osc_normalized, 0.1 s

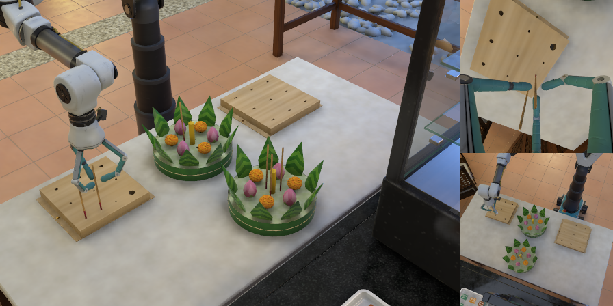R 594 -573 100, 3 -1 -100, 100 2 3, 22, tips 0 -17 168, 15 9 167, -15 9 167. Base. Camera 1622 -1030 1056, -59 52 -62, 66 75 -1

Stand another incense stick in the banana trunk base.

[0.000, 0.000, 0.000, 0.000, 0.000, 0.000, 0.82, 0.000, 0.031, -0.007, -0.026, -0.012, 0.001, 0.025, -0.019, 0.001, 0.000, 0.000, 0.000]
